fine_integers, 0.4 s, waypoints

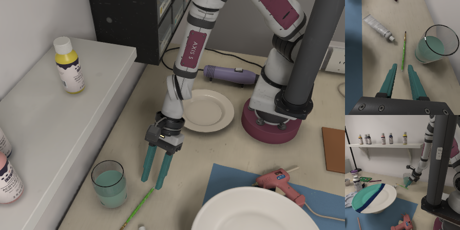R 222 353 45, 7 51 -86, 99 -14 0, 30. Camera -3 730 721, 28 -64 -72, -91 -40 0
22159,35279,4548,-20648,-17917,-5699,3029

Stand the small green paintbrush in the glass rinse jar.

22281,35622,4498,-20609,-17909,-5758,3029
